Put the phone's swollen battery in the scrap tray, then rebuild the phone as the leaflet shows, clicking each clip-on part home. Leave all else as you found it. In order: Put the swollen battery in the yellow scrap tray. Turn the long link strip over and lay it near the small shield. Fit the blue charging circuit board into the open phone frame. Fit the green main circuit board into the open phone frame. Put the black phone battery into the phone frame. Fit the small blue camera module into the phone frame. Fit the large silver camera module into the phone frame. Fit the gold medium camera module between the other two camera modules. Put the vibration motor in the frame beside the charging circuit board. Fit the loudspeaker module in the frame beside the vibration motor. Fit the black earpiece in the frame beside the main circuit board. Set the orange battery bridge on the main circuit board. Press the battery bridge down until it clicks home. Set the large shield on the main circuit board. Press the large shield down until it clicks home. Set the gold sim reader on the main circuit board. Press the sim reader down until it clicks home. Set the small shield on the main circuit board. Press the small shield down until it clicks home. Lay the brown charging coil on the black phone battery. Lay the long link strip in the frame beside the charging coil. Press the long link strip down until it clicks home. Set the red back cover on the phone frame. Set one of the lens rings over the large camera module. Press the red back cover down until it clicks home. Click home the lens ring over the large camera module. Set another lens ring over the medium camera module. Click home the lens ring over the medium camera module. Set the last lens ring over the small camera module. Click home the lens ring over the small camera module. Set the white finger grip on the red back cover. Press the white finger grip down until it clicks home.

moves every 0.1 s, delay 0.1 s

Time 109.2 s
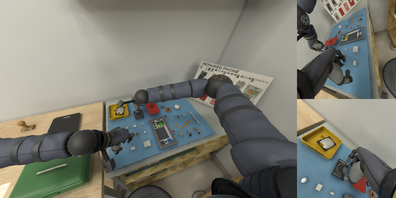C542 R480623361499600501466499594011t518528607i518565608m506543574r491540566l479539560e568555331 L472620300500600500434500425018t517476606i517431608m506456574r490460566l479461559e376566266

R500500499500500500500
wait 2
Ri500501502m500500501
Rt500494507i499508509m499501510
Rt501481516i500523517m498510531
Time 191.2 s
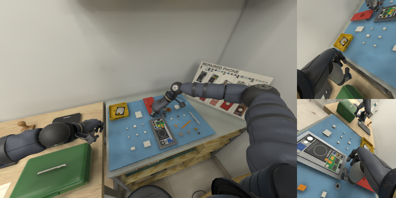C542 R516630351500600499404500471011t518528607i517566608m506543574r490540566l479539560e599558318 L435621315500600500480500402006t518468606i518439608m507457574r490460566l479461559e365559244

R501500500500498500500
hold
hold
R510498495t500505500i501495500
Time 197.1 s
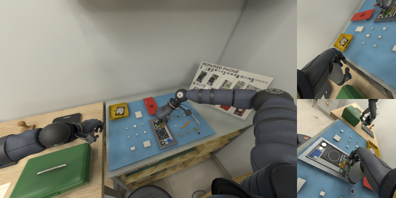C542 R520633340498600495404497471000t517535606i519556608m507544567r490541559l478540553e606559313 L435621315500600500480500402006t518468606i518439608m507457574r490460566l479461559e365559244

hold
R501503500
R501507501
R500508501
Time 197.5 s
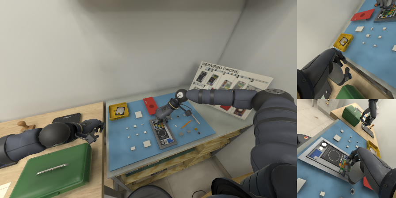C542 R520634340498600495404497471000t518535606i519556608m507544567r490541559l478540553e606559313 L435621315500600500480500402006t518468606i518439608m507457574r490460566l479461559e365559244

R500506500
R500504500
R500502500t500503499i500498499
R500501500t500501500i500499500
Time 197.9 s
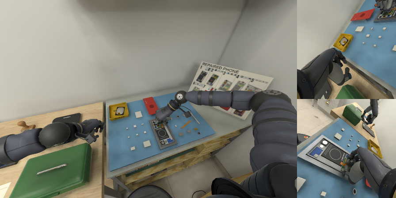C542 R520636340498600495404497471000t518535606i519556608m507544567r490541559l478540553e605561313 L435621315500600500480500402006t518468606i518439608m507457574r490460566l479461559e365559244

Rt500499500i500501500
Rt500497500i500502500
Ri500503500
Rt500499500i499504500m500500502r500500502l500500502
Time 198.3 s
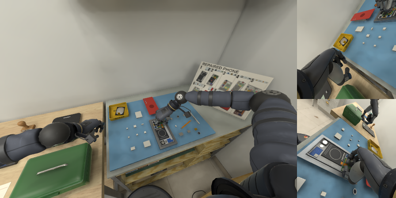C542 R520637340498600495404497471000t517535606i518556608m507544567r490541559l478540553e605561314 L435621315500600500480500402006t518468606i518439608m507457574r490460566l479461559e365559244

Rm500500505l500499504
R500497499m500500506
R500495499501500500500t500504500i501495499m500500505r500499505l501499504
R500495500502500500500t500505500
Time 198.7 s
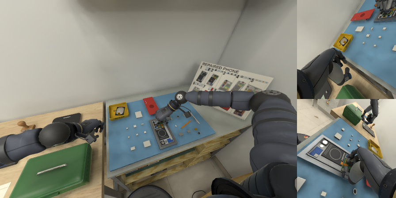C542 R520636340498600495404497471003t517534606i518561608m507543571r490541561l478539557e605561313 L435621315500600500480500402006t518468606i518439608m507457574r490460566l479461559e365559244

R501497500503500501500i501494500
R501498500503500501500i500495500
Ri500495500
R500501500t500501500
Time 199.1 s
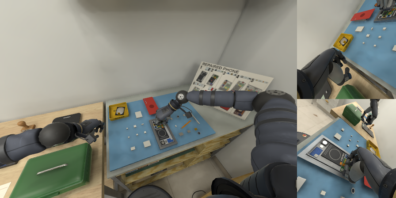C542 R520635340497600499404497471000t517538606i519554608m507543574r490540566l479539559e607560312 L435621315500600500480500402006t518468606i518439608m507457574r490460566l479461559e365559244

R500503500t500503500
R500503500t500504500
R500503500t500500499
R500505500t501502498i501497498m500500499r500500499l500500499
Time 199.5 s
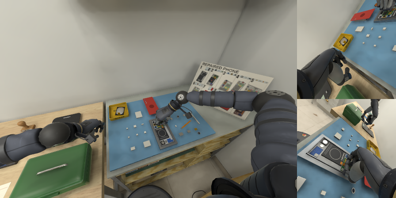C542 R521636340497600499404497471000t517540607i519552608m507543574r490540566l479539559e607560312 L435621315500600500480500402006t518468606i518439608m507457574r490460566l479461559e365559244

R500508500m500500497r500500497l500500498
R500510500t501503499i501496499l500500497
R501512499m500500497r500500497
R502513499t500503500m500500497r500500497l501501498
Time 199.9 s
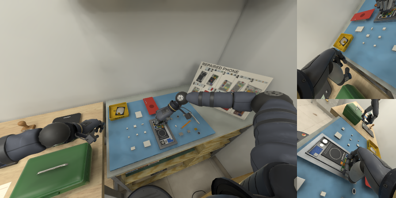C542 R520637341497600499404497471000t518539605i520551606m507543571r490540563l479539557e606561313 L435621315500600500480500402006t518468606i518439608m507457574r490460566l479461559e365559244

Rm500500497l501501498
R502509500m500500497r500501498
R502504499i500498500l500500499
R502498499t500501500i499501500m500500501r500500501l500500501
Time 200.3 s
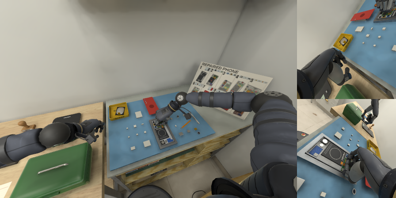C542 R520637341496600500404497471000t518539605i520550606m507543568r490541560l479540555e606561313 L435621315500600500480500402006t518468606i518439608m507457574r490460566l479461559e365559245

R502492500t500497501i499506501m499500505r500499503e501493500
R500485502t500494501i498509501m499500506r500498504l500500503
R498482503i499508501m500500505l500500503
R498484504r500500502l500500502
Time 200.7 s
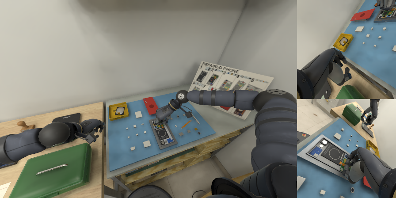C542 R520633340497600499404497471000t518537606i519556607m506543571r491540563l479540556e607559312 L435620315500600500480500402006t518468606i518439608m507457574r490460566l479461559e365559244

R499487505l500500502
R499491505m500500501r500501501
R499495503r499501501l500499501
hold
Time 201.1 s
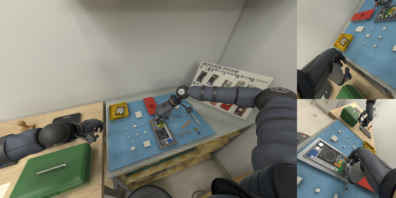C542 R520628342497600499404497471003t517534607i518560608m507543574r491540565l479540559e607557313 L435620315500600500480500402006t518468606i518439608m507457574r490460566l479461559e365559244

R500499500r500500501
hold
hold
R504499497500493500500t500496500i499504500
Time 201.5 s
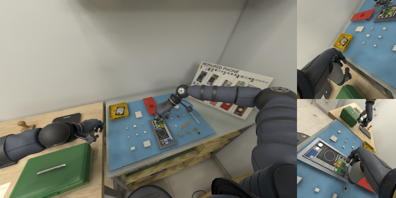C542 R520627343497600499404497471003t517533607i518560608m507543574r490540566l478539559e607557313 L435620315500600500480500402006t518468606i518439608m507457574r490460566l479461559e365559244

R509498494500485500500
R514498491499477500500
R518498489499472500500e495501504
R519499488500469500500e494498505
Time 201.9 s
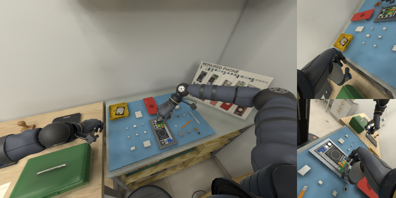C542 R523627340497600498412497452009t517530607i518564608m507543574r490540566l479539559e606558313 L435620315500600500480500402006t518468606i518439608m507457574r490460566l479461559e365559244

R519499487500469500500e494498505
R519500487499469500500e495500504
R519500487499469500500e494499505
R519501488499469500500
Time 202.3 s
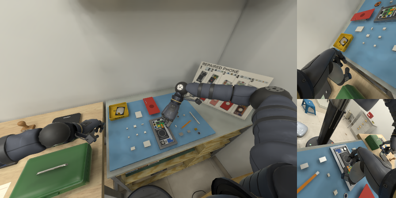C542 R533626334497600497447496415009t517530607i517564608m507543574r490540566l479539559e604557315 L435620315500600500480500402006t518468606i518439608m507457574r490460566l479461559e365559244

R520501488500469499500
R519502487500469499500
R519504487499469499500
R517505488499471499500e496498503
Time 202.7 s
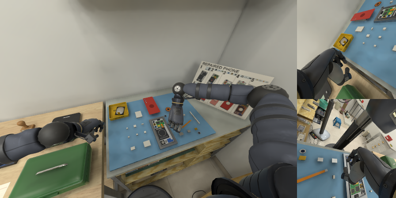C542 R541626329499600496491496401009t517530607i517564608m507543574r490540566l479539559e603557316 L435620315500600500480500402006t518468606i518439608m507457574r490460566l479461559e365559244

R514506490500475499500e496496503
R511506493500480500500e497499502
R508506495500485500500
R504505497500491499500
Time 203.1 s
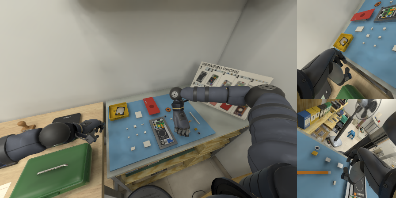C542 R547630325501600495525495403009t517530607i517564608m507543574r490540566l479539559e601557317 L435621315500600500480500402006t518468606i518439608m507457574r490460566l479461559e365559244

R502503499500495499500
hold
hold
hold
R501507500500498501500
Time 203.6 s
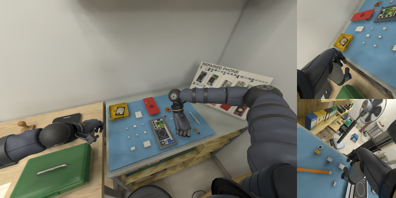C542 R548631325502600496532495405009t517530607i517564608m507543574r490540566l479539559e600558317 L435621315500600500480500402006t518468606i518439608m507457574r490460566l479461559e365559244

R501513501500497501500
R501515501500497500500
R501514500
R500511499
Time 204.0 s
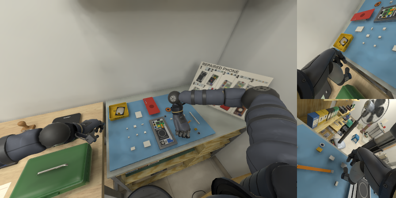C542 R548635325501600495535495406009t517530607i517564608m507543574r490540566l479539559e599560318 L435621315500600500480500402006t518468606i518439608m507457574r490460566l479461559e365559244

R500507499
hold
hold
Rt500504500i501495500
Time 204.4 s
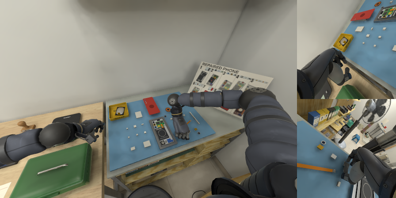C542 R548639325502600496535495406009t517530607i517564608m507543574r490540566l479539559e599561318 L435621315500600500480500402006t518468606i518439608m507457574r490460566l479461559e365559244

Rt500505500
Ri501494500
R500500500t500500499i500499499
Rt500501498i500497498m500500499r500500499l500500499
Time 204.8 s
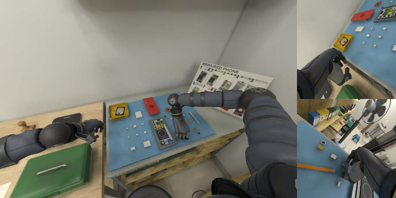C542 R548639325502600496535495406005t517532607i518561609m507543574r490540566l479539559e599561318 L435621315500600500480500402006t518468606i518439608m507457574r490460566l479461559e365559244

Rm500500497r500500497l501500497
Rt501503498i501496498
Rm500500497r500500497
R500499500m500500497r500500497l500501498
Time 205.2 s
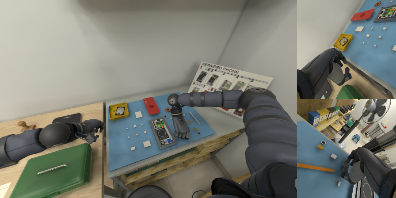C542 R548639325502600496535495406005t518532606i518561608m507543572r491540563l479539557e599561318 L435621315500600500480500402006t518468606i518439608m507457574r490460566l479461559e365559244

R500497500m500500497
R500493500m500500497l500501498
R500489500m500500497r499501498l500501498
R500486501
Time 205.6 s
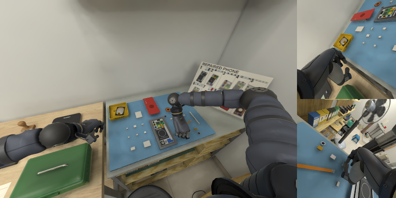C542 R548637325502600496535495406005t518532606i518561608m507543568r491540561l479540555e599561318 L435621315500600500480500402006t518468606i518439608m507457574r490460566l479461559e365559244

R500487501
R500488500
R500492500
R500495500
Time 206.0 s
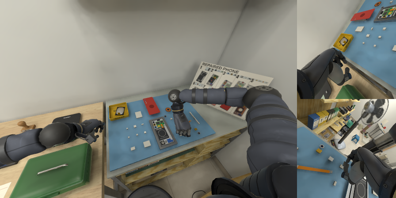C542 R548631325501600496535496406005t518532606i518561608m507543566r490541559l478541554e600559317 L435621315500600500480500402006t518468606i518439608m507457574r490460566l479461559e365559244

hold
hold
hold
R487499507e487496509
R473497515501501499500
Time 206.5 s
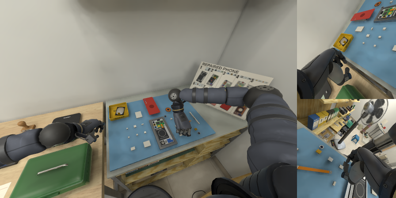C542 R548630325501600496535495406005t518532606i518561608m507543566r490541559l478541554e601558317 L435621315500600500480500402006t518468606i518439608m507457574r490460566l479461559e365559244

R458497523
R450500526502501499500
R450502526502501499500
R455504523502501499500
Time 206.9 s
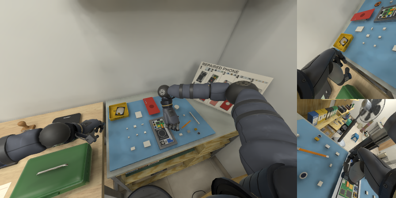C542 R535630332503600497534496406005t518532606i518561608m507543566r490541559l478541554e585559326 L435621315500600500480500402006t518468606i518439608m507457574r490460566l479461559e365559244

R465506518e459504511
R476507513501500499500
R486506508
R494505503
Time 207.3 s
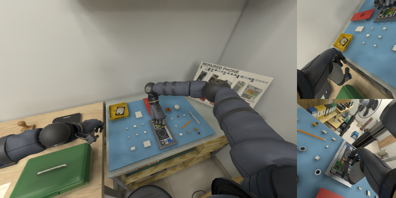C542 R516632342505600498533497406005t518532606i518561608m507543566r490541559l478541554e567561331 L436621315500600500480500402006t518468606i518439608m507457574r490460566l479461559e365559244

R499503501
hold
R500500500
R500500500501500500500
